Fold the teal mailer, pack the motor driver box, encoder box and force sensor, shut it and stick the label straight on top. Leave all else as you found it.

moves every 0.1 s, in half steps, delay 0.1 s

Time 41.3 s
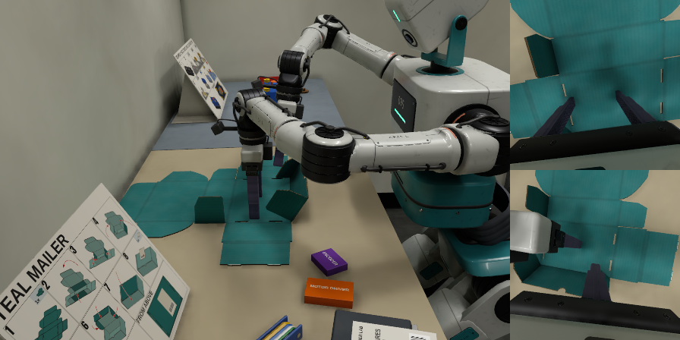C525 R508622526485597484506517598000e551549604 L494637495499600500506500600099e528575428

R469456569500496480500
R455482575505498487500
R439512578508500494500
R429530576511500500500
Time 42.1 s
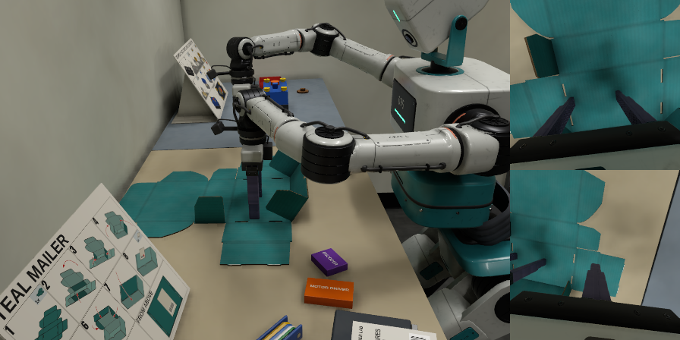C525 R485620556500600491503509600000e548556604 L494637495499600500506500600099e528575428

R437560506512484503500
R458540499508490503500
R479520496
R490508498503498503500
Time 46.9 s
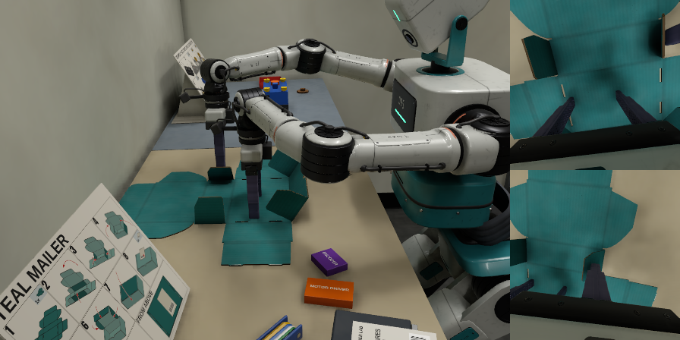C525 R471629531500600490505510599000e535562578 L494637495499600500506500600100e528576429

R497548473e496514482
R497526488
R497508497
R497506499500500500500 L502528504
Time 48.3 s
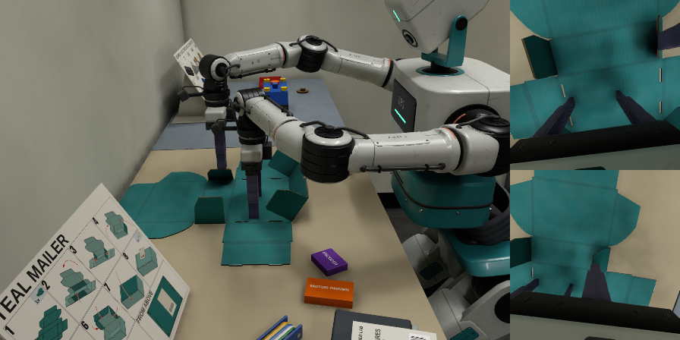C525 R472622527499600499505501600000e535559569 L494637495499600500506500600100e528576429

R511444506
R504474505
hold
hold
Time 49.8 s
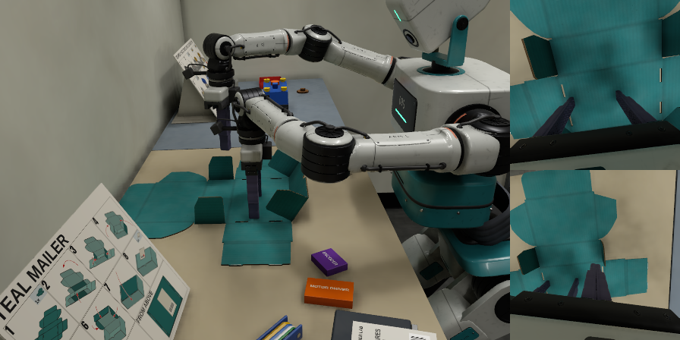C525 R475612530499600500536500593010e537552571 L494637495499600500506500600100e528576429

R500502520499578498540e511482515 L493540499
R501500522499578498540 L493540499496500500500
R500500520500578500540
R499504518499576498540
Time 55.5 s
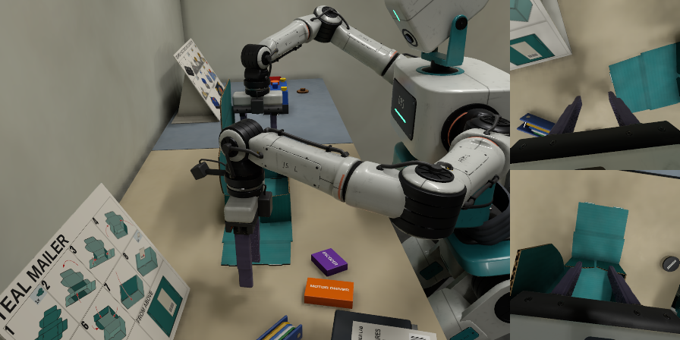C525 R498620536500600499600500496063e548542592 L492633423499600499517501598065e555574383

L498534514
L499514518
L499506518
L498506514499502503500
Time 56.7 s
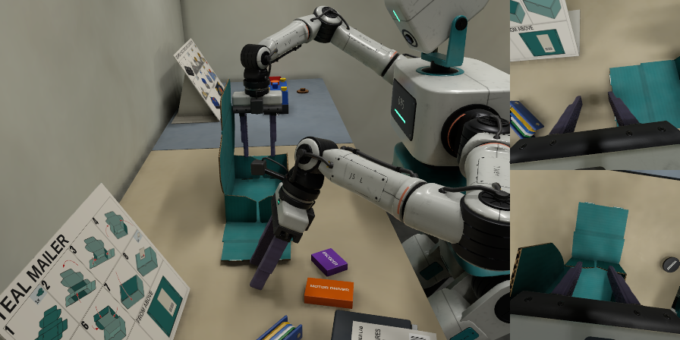C525 R498620537500600500600500496062e548542592 L495636426457590496495502600063e573579371

L497492512525502473500
R498522501 L495492513524506470500
L492490526527518457500
L490488542530528449500e426490544
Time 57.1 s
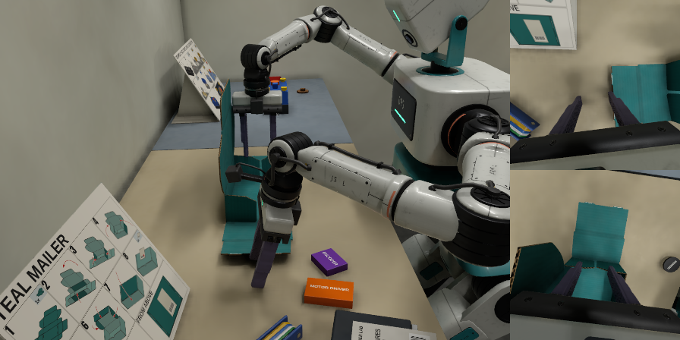C525 R498620537500600500600500496062e548542591 L495635427478597512496486599064e570578373

L493480558536522468500e450494531
L499476566536508493500
L502490574522500501500
L501504572503498501500
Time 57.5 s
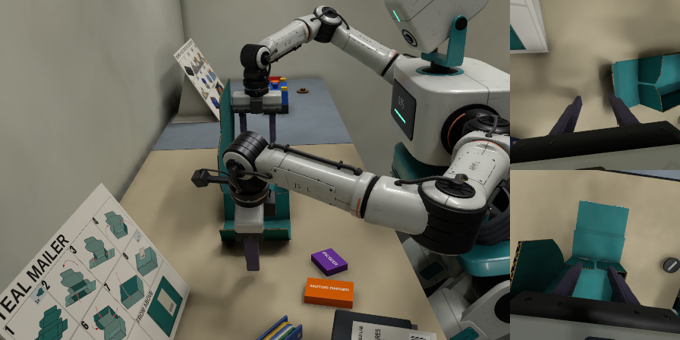C525 R497620537499600501600501496062e548542591 L494630438499593537504463593065e560578378

L500514553483500501500
L499522527469502499500
L500526509463502497500
L500526496465500496500
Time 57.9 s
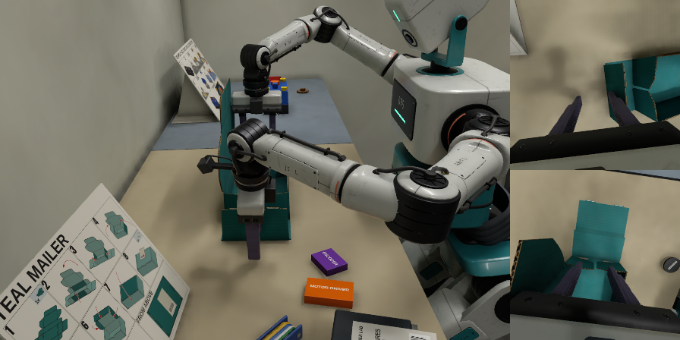C525 R497620537500600500600500496062e548542591 L494633447499597523504477597065e554577383

L499522483466500498500
L496520477467500499500
L497512484478500501500
L498504495491500500500e496488506
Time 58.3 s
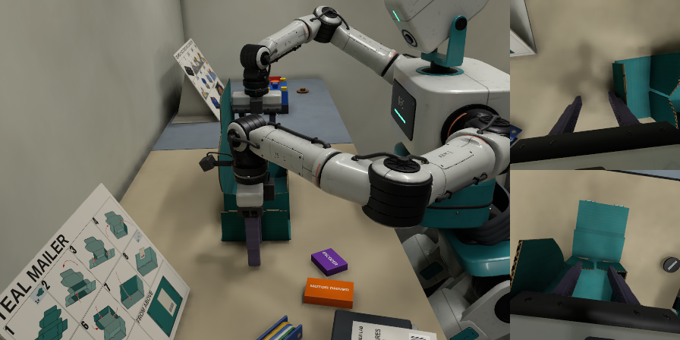C525 R497620537500600500600500496062e548542591 L494637444500600500504500600065e547574390

hold
L497502499
hold
L497502499498502501500
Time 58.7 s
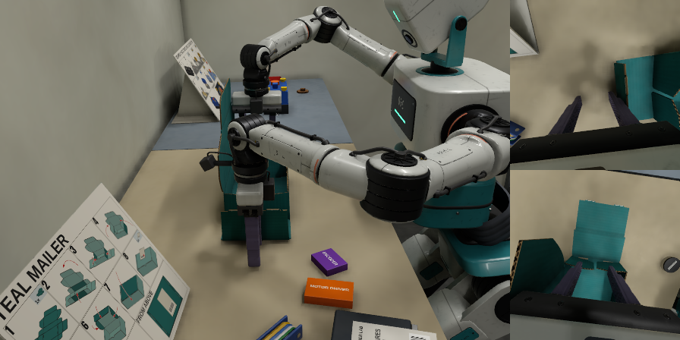C525 R497620537500600500600500496062e548542591 L494637443500600498504502600065e546573391

L491506504496514500500
L484508509494528501500
L486508513494522501500
L495506518
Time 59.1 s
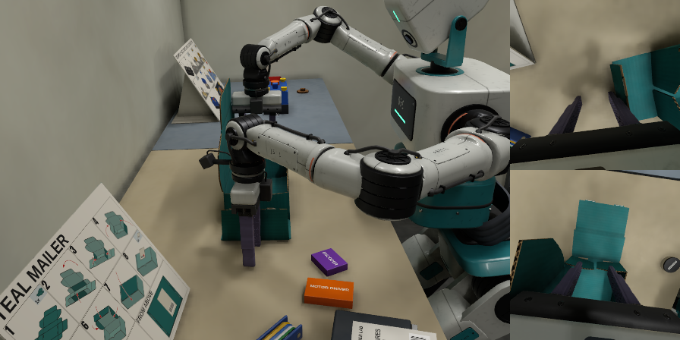C525 R497620537500600500600500496062e548542591 L492638444499600495517505598065e545573393

L497506519
L497506517501500502500
L498504514505500515500
L498500514508502533500
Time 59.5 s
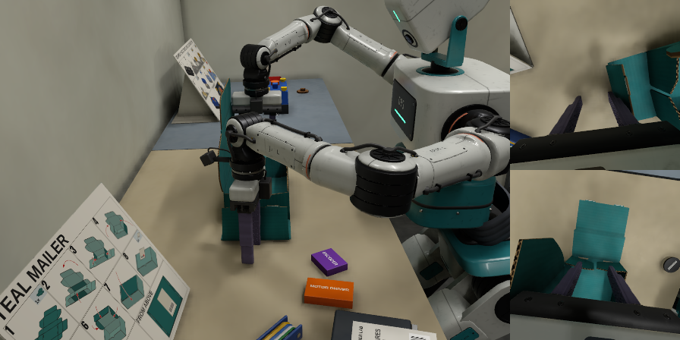C525 R497620537500600500600500496062e548542591 L492637446497600494518506598063e543573395

L497496512511504554500
L501494513513500564500
L512496512512478545500
L521500513512458517500
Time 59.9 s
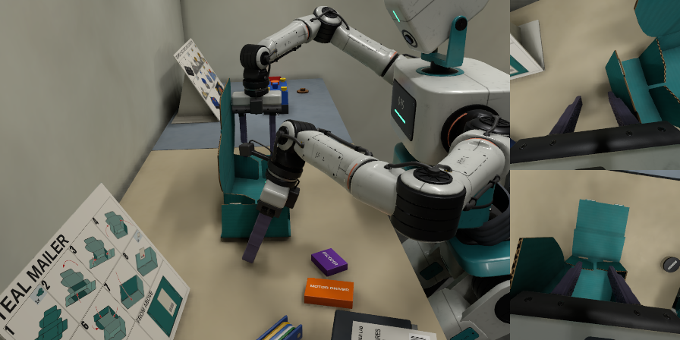C525 R497620537500600500600500496063e548542591 L493636446459591500514506599064e555575382

L514500511516466491500
L506498513522490477500
L499496512525502473500e508496494
L497494512525504473500e504492498
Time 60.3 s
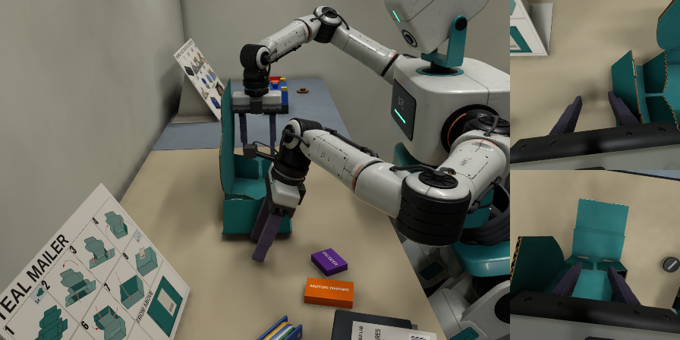C525 R497620537500600500600500496063e548542591 L495636447465594504496494600064e557576381

L496488520528506479500e504498498
L494482531530510484500
L496480545537512490500
L497480556543510494500
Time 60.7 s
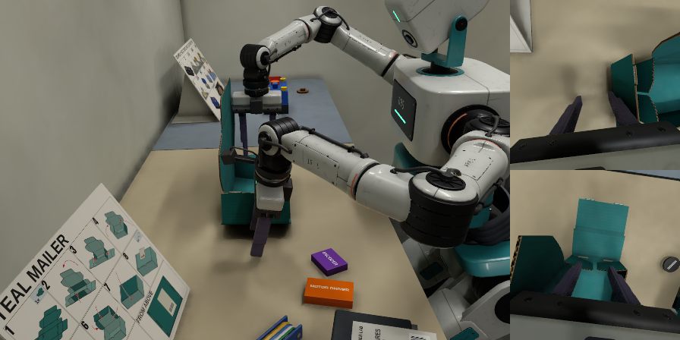C525 R497620537500600500600500496063e548542591 L494632451481595525500474597063e558576380

L497490543530506498500
L497498519511502500500
hold
hold
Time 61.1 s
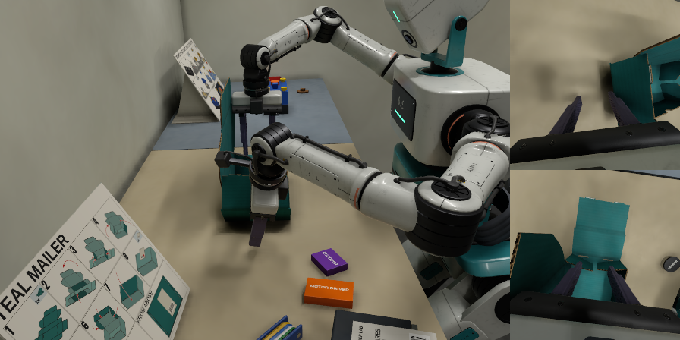C525 R497620536500600500600500496062e548542591 L494630458484589542503458591065e560579379

L499482522476500500500
L499464538452502500500
L500456539442502502500
L500458529446500502500
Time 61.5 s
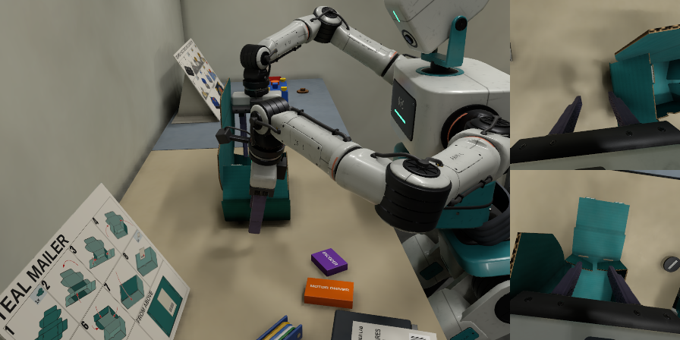C525 R497620536500600500600500496062e548542591 L494625462484596521504480598065e551574386

L500456520470500502500
L499458513500500500500
L500486509536500497500e532518453
L499516512566500495500e559554417
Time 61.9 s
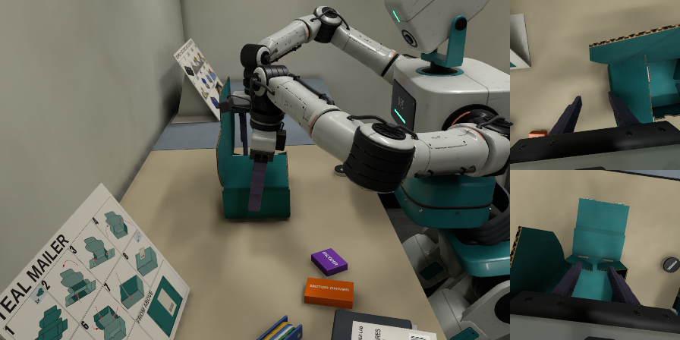C525 R497620537499600500600501496063e548542591 L495617466483598508505493600065e542565398

L500526520576502492500
L499520527571502492500
L499508538544500496500
L500498548515500500500
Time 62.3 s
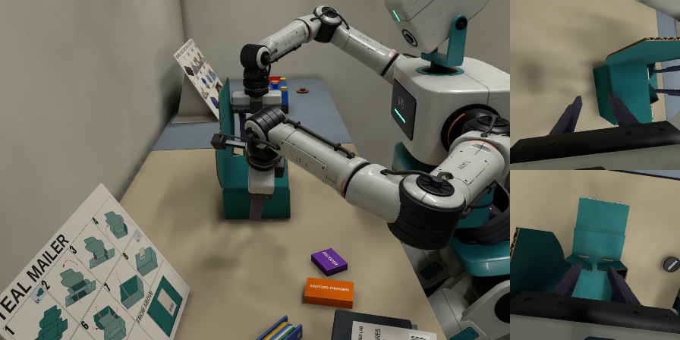C525 R497620536499600500600501496063e548542591 L495621470488583555503445583065e555578382

L501496552
L501498550
L499504551500500500500
L496506545495498502500
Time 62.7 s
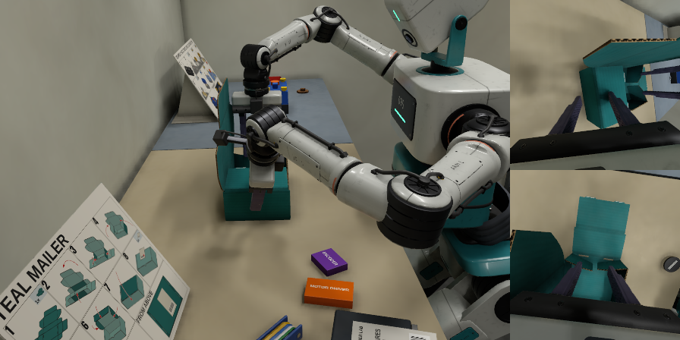C525 R497620536499600500600501496062e548542591 L495620480488581558504442582065e552579385

L491512533474494510500e464468538
L482518519452490519500e454442558
L474522510441488531500
L466524502439488540500
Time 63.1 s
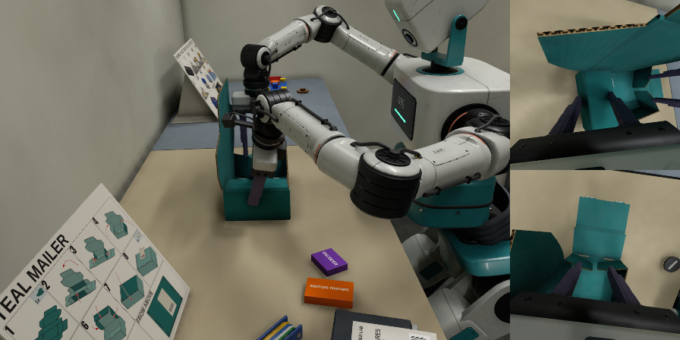C525 R497620536499600500600501496062e548542591 L493622486476590536505464593065e544573394

L461526496448490550500
L456526489461494555500
L457526482481496557500
L463524481496498554500
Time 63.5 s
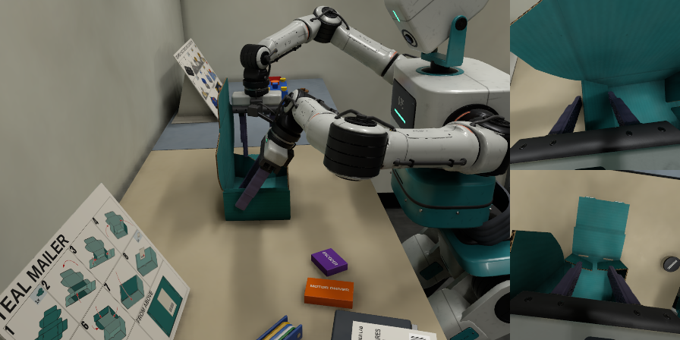C525 R497620536500600500600500496063e548542591 L485627485442581503505499600065e536565409

L474520481501500546500e500528491
L485512485500500535500
L493506490502500519500
L496504495
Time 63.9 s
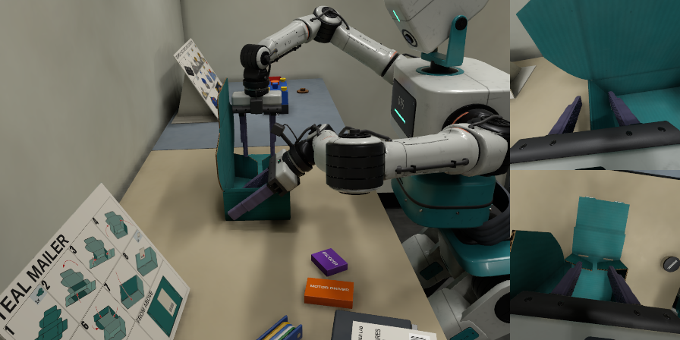C525 R497620536500600500600500496063e548542591 L481630482420559504504500600065e536570407

hold
hold
L497508499497500499460
L497514499498500501460
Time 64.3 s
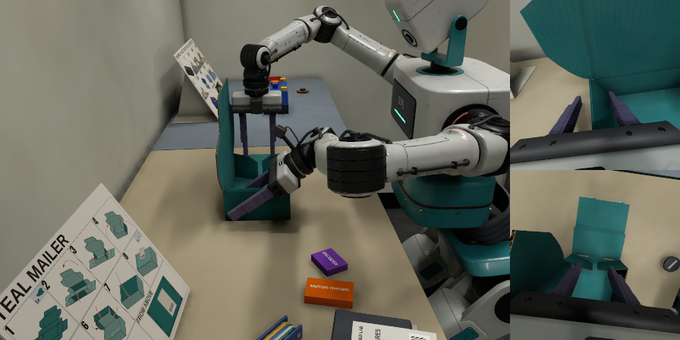C525 R497620536500600500600500496063e548542591 L481631481419559504505499600065e536571406

L499516498500500500460
L500518496499498498460
L499516492498498501470
L496514491
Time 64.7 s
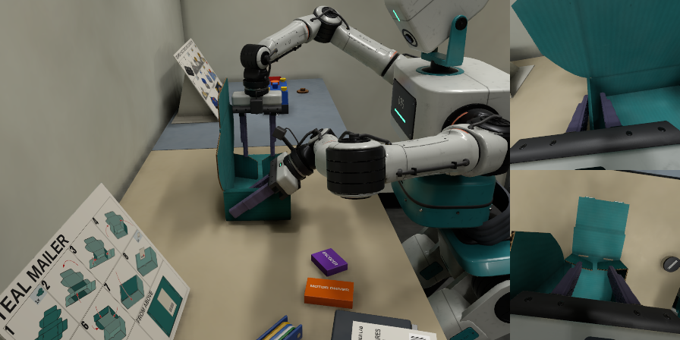C525 R497620536500600500600500496063e548542591 L481632482420560504505499600026e536572406

hold
hold
L496520491497498503500
L495524494496500506500
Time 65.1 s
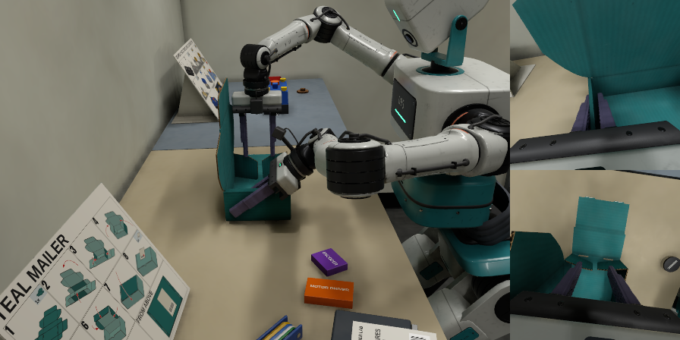C525 R497620536500600500600500496063e548542591 L481632481420560503504500600013e536572407

L494530496494502507500
L494534496493502508500
L494534496490502507495
L494534496486500508500
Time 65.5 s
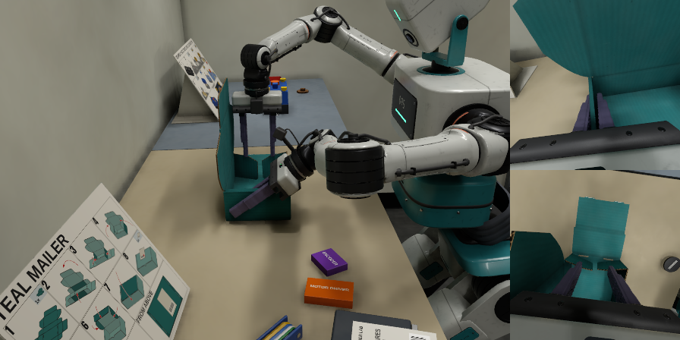C525 R497620536499600500600501496063e548542591 L481632481419559502504502600011e535573407

L495534498484500507500
L495534498482500508500
hold
L496534500488498508504
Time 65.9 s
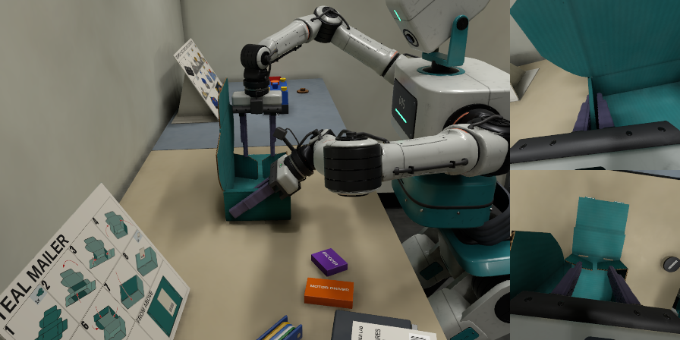C525 R497620536499600500600501496063e548542591 L481632481419559500505508600012e535572409

hold
L496534500490498507500
hold
hold
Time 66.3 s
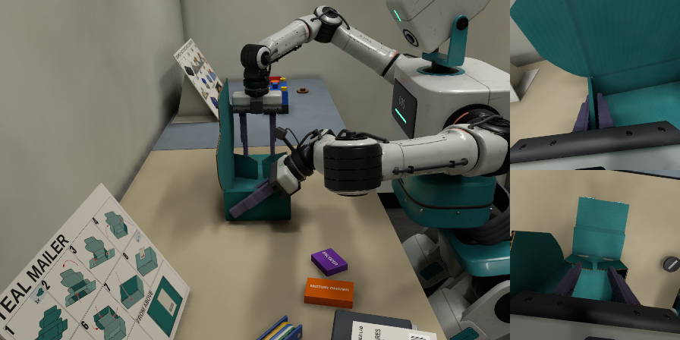C525 R497620536499600500600501496063e548542591 L481632480419559499505508600012e534572409

hold
hold
L495532502498498505510e491512515
L495528502504498505500e495514509
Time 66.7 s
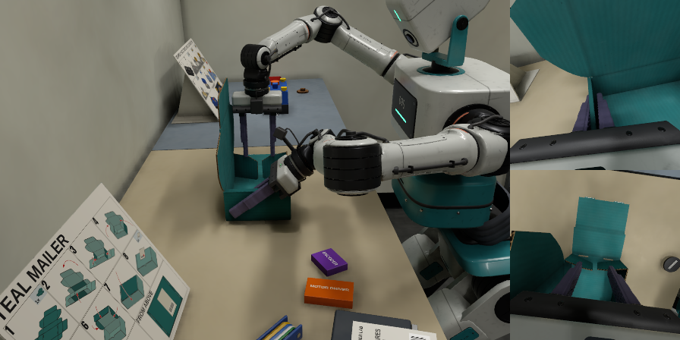C525 R497620536499600500600501496063e548542591 L481633481420559500506508599021e534572409

L494520501510496508500e498516501
L493516499510496508500e500520496
L492516497506496508500
L493516494502498510491
